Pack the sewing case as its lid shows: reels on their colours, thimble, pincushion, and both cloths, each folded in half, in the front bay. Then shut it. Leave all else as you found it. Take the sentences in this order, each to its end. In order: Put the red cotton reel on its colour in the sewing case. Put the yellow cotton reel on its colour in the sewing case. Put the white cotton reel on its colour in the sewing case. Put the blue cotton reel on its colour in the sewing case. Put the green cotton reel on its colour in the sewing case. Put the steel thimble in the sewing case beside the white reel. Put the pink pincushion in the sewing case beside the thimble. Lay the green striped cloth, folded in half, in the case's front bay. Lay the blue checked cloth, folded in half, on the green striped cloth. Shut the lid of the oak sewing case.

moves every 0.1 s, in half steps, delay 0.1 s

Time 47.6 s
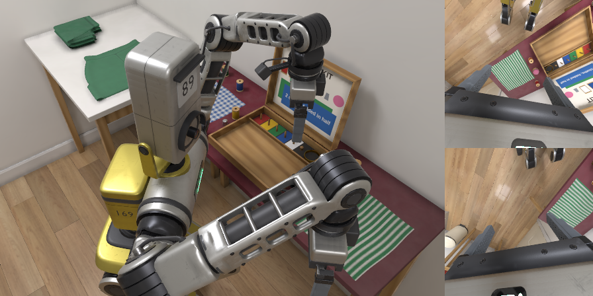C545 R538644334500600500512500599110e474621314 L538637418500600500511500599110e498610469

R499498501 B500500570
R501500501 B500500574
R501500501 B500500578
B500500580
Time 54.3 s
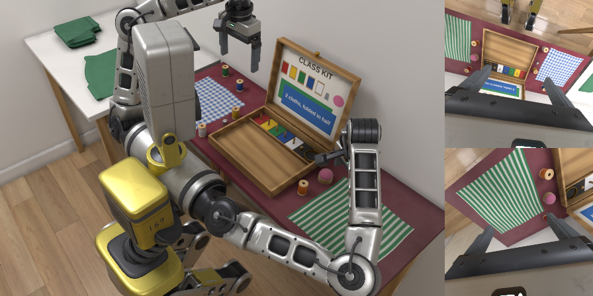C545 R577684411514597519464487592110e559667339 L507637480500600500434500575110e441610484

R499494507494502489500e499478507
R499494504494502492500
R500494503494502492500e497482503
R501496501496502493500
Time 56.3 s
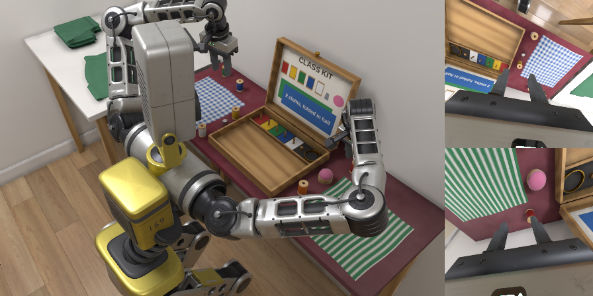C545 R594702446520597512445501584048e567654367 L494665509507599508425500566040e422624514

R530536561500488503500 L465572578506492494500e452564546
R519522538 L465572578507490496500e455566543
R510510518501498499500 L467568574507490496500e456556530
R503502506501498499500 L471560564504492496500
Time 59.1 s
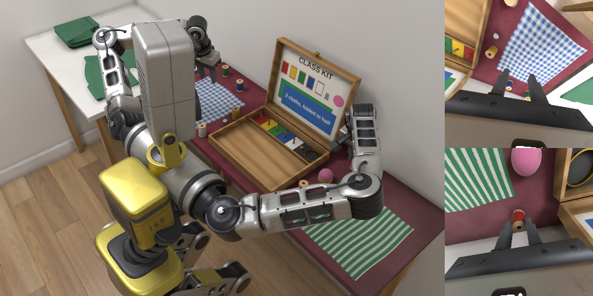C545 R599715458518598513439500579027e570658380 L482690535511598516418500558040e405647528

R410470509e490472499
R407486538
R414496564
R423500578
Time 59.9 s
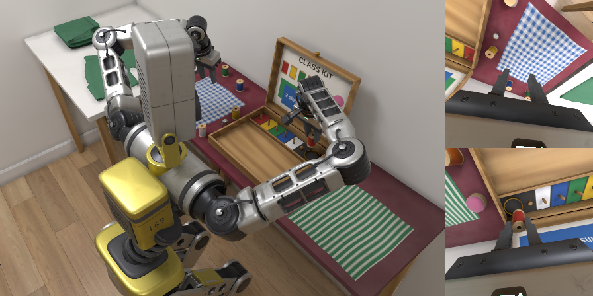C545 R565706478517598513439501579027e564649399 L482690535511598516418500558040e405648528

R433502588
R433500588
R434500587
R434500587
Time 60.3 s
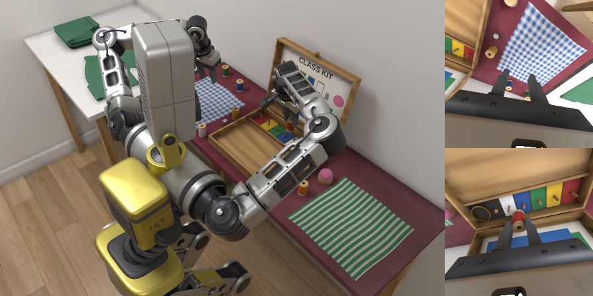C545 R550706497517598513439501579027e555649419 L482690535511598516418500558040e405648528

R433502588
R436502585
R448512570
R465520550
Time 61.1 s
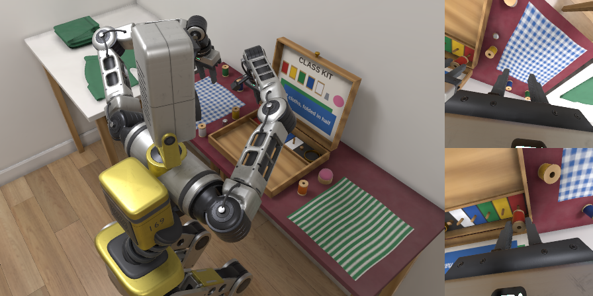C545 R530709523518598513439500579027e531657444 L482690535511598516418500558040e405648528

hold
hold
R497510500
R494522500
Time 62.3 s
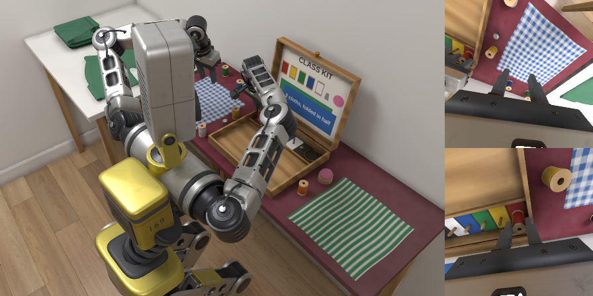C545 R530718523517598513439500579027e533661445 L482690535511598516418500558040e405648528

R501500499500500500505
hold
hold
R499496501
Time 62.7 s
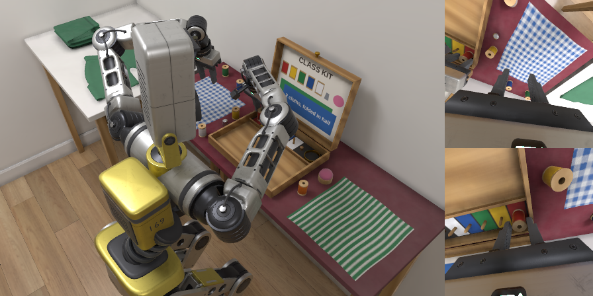C545 R530718522517598513439500579032e533661444 L482690535511598516418500558040e405648528

R500474500
R501448496500500500508 L503502500500502500508
R510434473500502500500e514452474 L517514494500506500500
R519436446500506500500 L537530488500512500500
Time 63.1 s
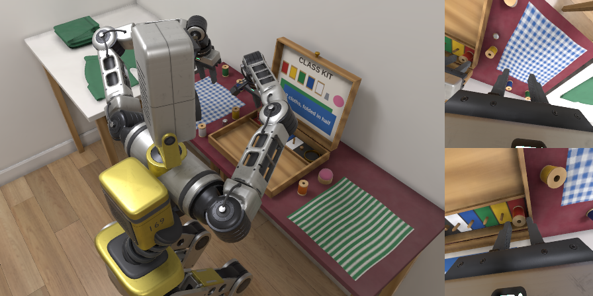C545 R530712522518598513439500579037e532658444 L482690535512598516419500558045e405648528

R532454422500508500500 L556546483501520499500
R536476409499508501500 L568556480501526499500
R537486402499508501500 L572560478501528499500
R536486401499508501500 L571558480500526497500e561498507
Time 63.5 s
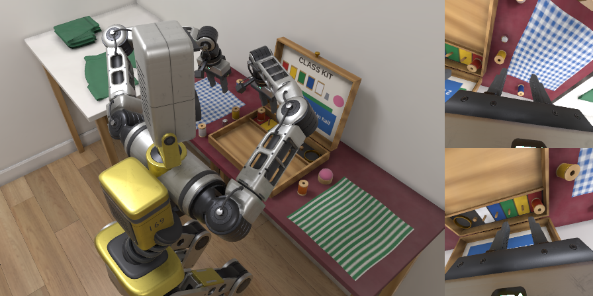C545 R536702507518598512443500582040e544647431 L493699532514598515427500569048e414647530

R536486401499508501500 L556546483500520497500
R537488402499508501500 L538530487501514499500
R537488402499510501500 L520516494
R537486402499510501500e530488406 L507504499
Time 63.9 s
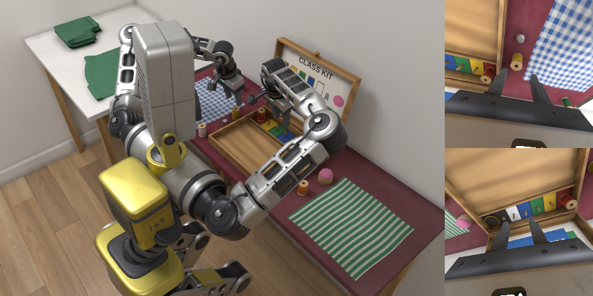C545 R544699486518598511448500585040e556643411 L505709528517598513439500579048e425647531

R537486402499508501500
R537486402497508500500
R539488401497510500500
R537488402499510501500
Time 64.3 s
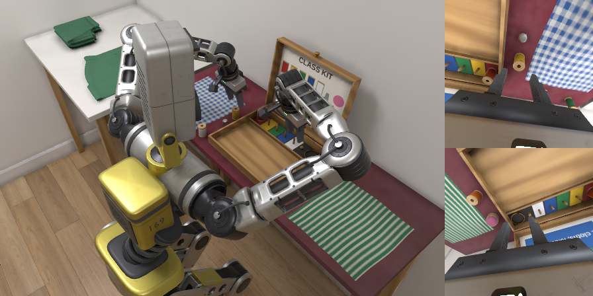C545 R552696465519598510454500589040e562642390 L506709528517598513439500579048e426647531

R537488402499508501500e505516401
R537486402497508500500e498518402
R537486402497508500500e495526405
R536488404499508501500
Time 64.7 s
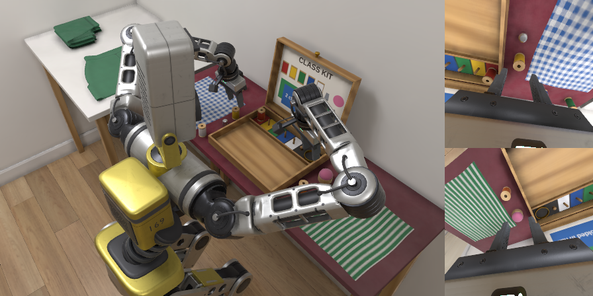C545 R559693446519598509459500591040e564645368 L506709528517598513439500579048e426648531

R532490416499508501500
R526490433497506500500
R519494455497504500500
R512496470500504500500
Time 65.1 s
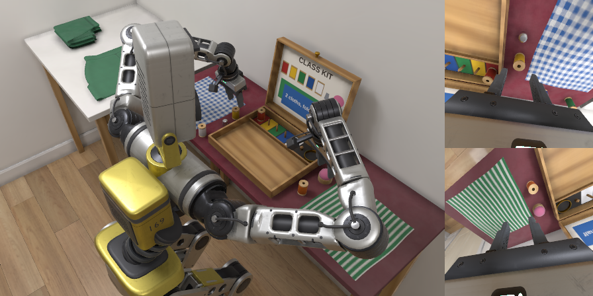C545 R567690426519598507464500593040e562653352 L506709528517598513439500579048e426647531

R506498486
hold
hold
L501522499
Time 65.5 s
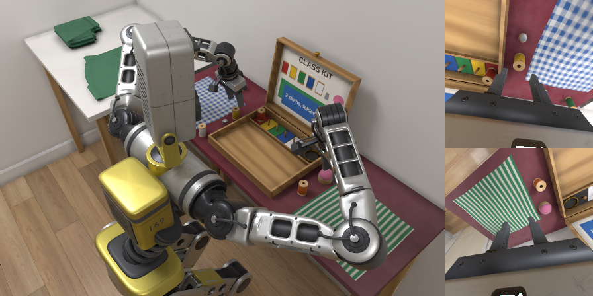C545 R568690422519598507466500594040e561655348 L506709528517598513439500579048e426647531

L501542496
L500548497
L501540499
L500524500
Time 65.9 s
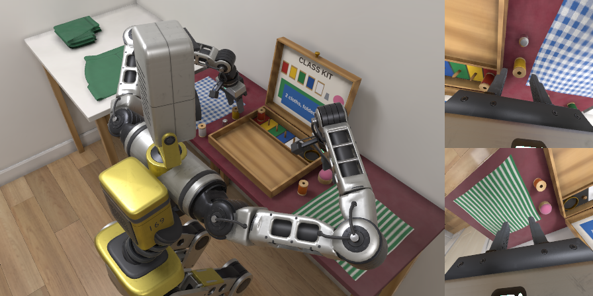C545 R568690422519598507466500594040e561655349 L507715527517598513439500579048e427650532

L500508500
L500500500
L500500500500500500475
L500500500
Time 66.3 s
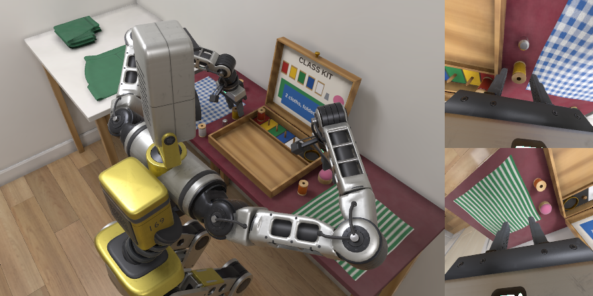C545 R568690422519598507466500594040e561655349 L507720528517598513439500579048e428651533

hold
hold
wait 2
L503472500
L510444496
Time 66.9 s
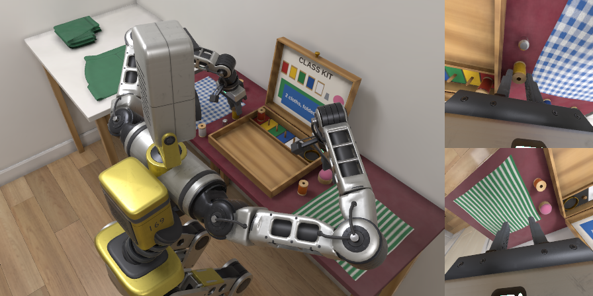C545 R568690422519598507466500594040e561655349 L507720528517598513439500579027e428651533

L535434484e528468483
L561442473e559464477
L580458464e579472474
L589474461e589482470
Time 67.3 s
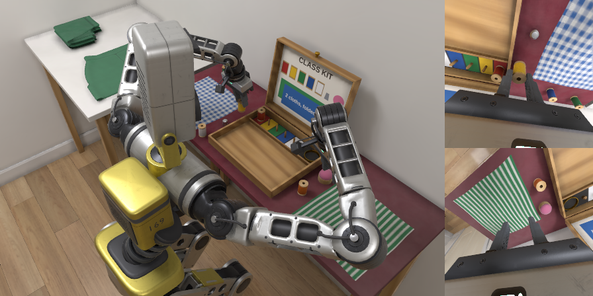C545 R568690422519598507466500594040e561655349 L514707524517598513439500579027e434645530

L590488462e587492468
L583498464e578500470
L555520475e554510483
L527536490e527514496
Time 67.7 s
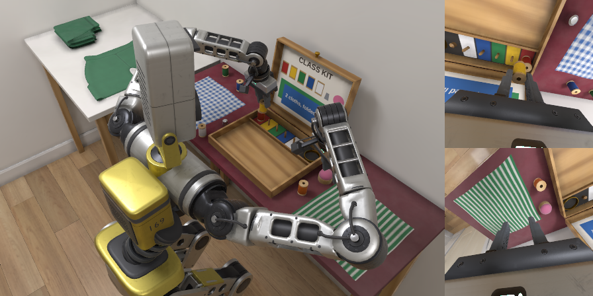C545 R568690422519598507466500594040e561655349 L531703517517598513439500579027e453643523

L507528499
hold
hold
hold
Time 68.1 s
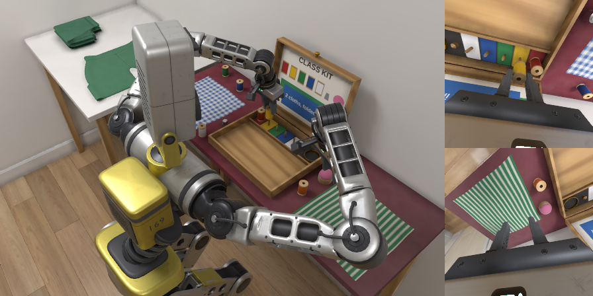C545 R568690422519598507466500594040e561655349 L536709515517598513439500579027e457645522

L500500500
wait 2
L500512500
L501524499
L501530499
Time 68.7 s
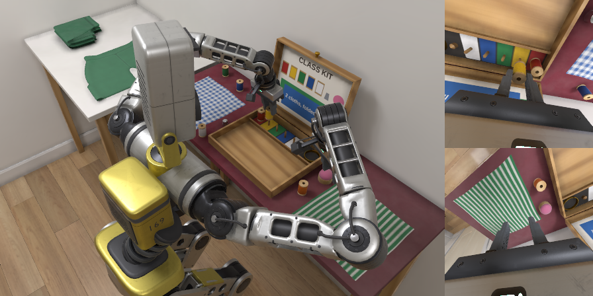C545 R568690422519598507466500594040e561655349 L536710515517598513439500579027e457645522

L500528500
L500528500
L500524500
L500514500
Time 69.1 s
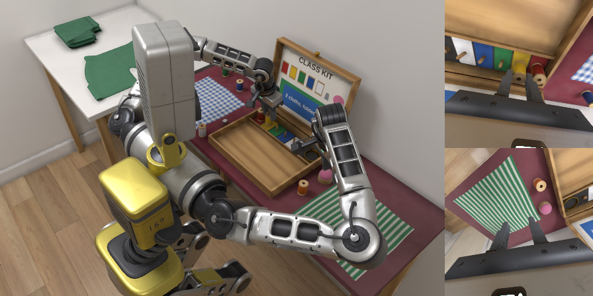C545 R568690422519598507466500594040e561655349 L536716515517598513439500579027e458648523

hold
hold
L500500500
L500500500500500500510
L500500500500500500505
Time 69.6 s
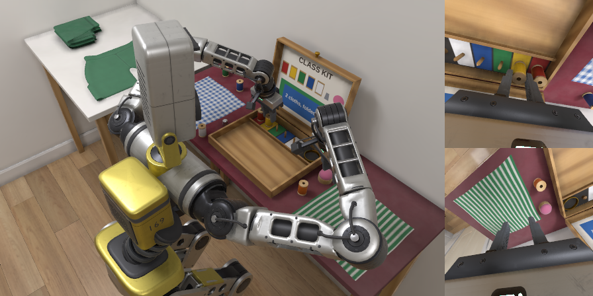C545 R568690422519598507466500594040e561655349 L536718515517598513439500579027e458649523

L500496500
L500470500
L493444499500500500516
L462440493499500501500
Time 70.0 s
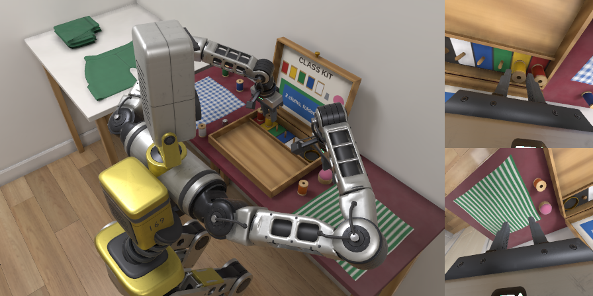C545 R568690422519598507466500594040e561655349 L536715515517598513439500579032e458648523

L428454488497500503500e436468510
L405476485496500504500e420476516
L395498484496500507500e415490521
L391510483494500509500e412500521
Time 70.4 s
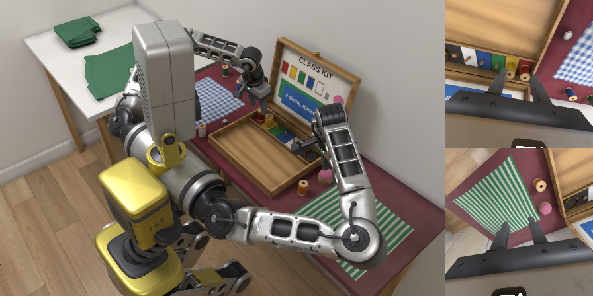C545 R568690422519598507466500594040e561655349 L523705512516598512439500579048e445642525

L390510481494500506500e412506518
L388510483496498507500e410512515
L388512483494498509500e411518511
L394512483494500509500e411524508
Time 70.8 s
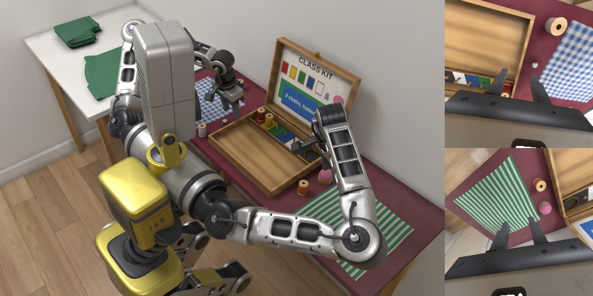C545 R568690422519598507466500594040e561655349 L499707508512599509439500579048e426643529

L401510484496500507500e415530504
L425508488e435528501
L452506492497500503500e460520498
L476502496499500504500
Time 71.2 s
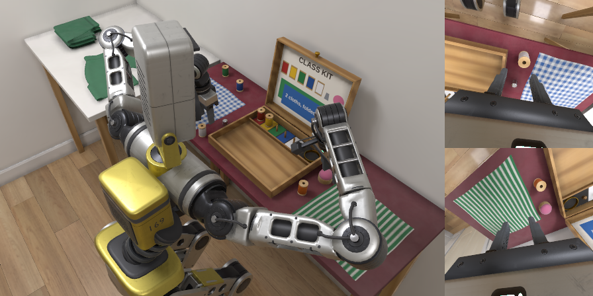C545 R568690422519598507466500594040e561655349 L479709505508600506439500579048e408649530

hold
hold
hold
hold
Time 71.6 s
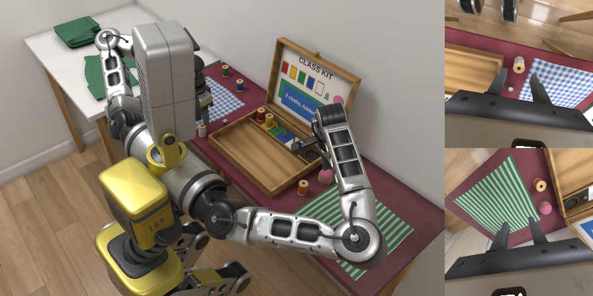C545 R568690422519598507466500594040e561655349 L476709504506600505439500579048e406650530

L500522500
L500542500
L499548499
L499540499
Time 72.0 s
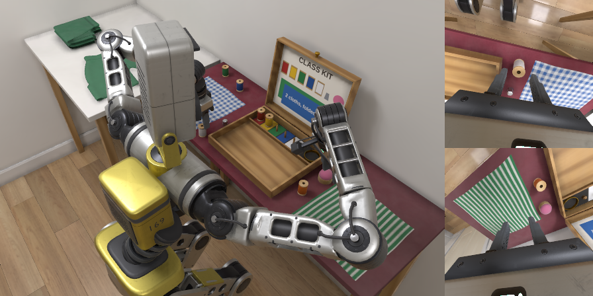C545 R568690422519598507466500594040e561655349 L476715505506600505439500579048e407651530

L501524499
hold
L500500500
L500500500499500499475
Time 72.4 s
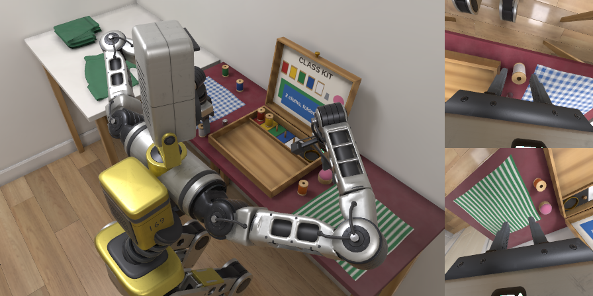C545 R568690422519598507466500594040e561655349 L476719504506600505439500579048e408653532

L500500500
L500500500500500500500
hold
hold
hold
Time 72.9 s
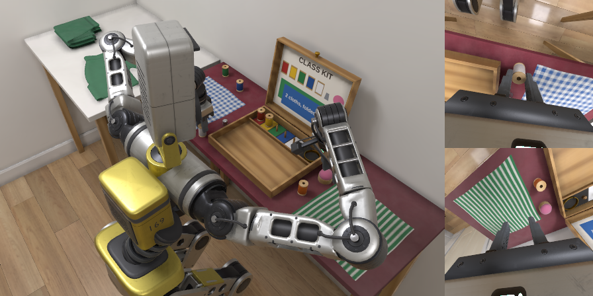C545 R568690422519598507466500594040e561655349 L476719504507600505439500579026e408653532

L501474499
L510448498e501474490
L537442494e534456488
L565452488e568450488
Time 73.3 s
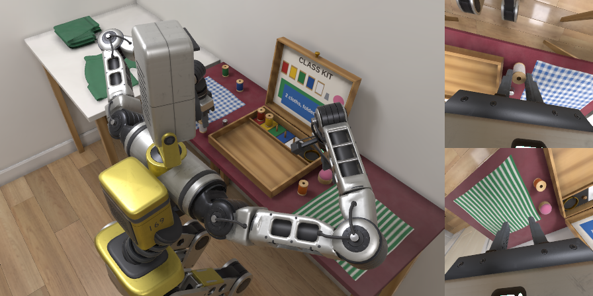C545 R568690422519598507466500594040e561655349 L478712504507600505439500579026e408651531

L588472482e592456489
L597490481e603466486
L600498481e603476484
L602498482e599486479
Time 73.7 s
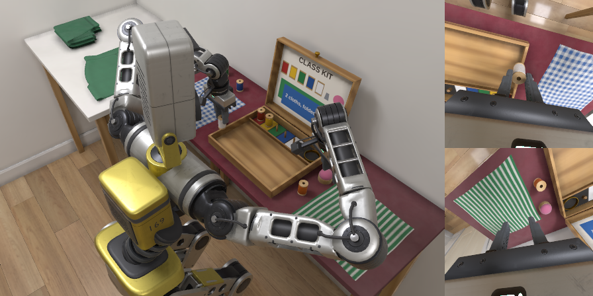C545 R568690422519598507466500594040e561655349 L497707500506600505439500579026e426641528

L602498482e595492475
L600498481e593498471
L600498481e590504468
L600498484e587508462
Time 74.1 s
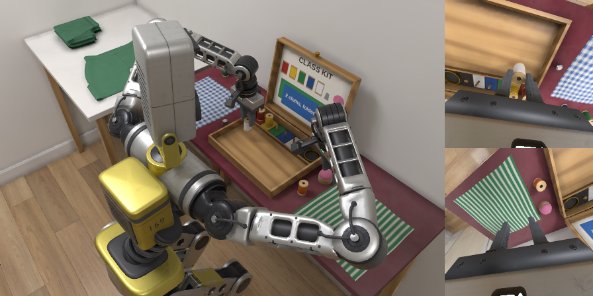C545 R568690422519598507466500594040e561655349 L519706496506600505439500579026e448639522

L600498484
L599498482
L599498482
L597500484
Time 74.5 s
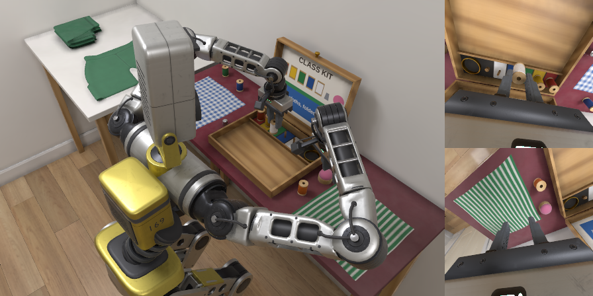C545 R568690422519598507466500594040e561655349 L540706492506600504439500579026e467642514

L578510487
L552520492
L528514500
L509506503
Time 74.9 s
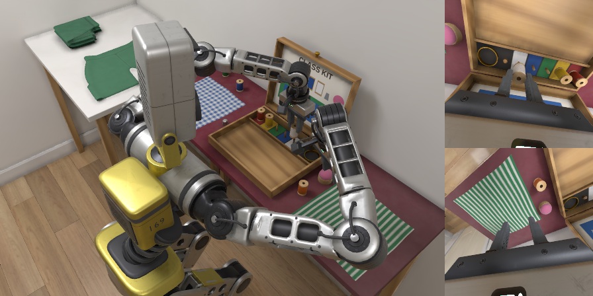C545 R568690422519598507466500594040e561655349 L555708489506600505439500579026e481649503

hold
L499500501
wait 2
L500510503
L500522503
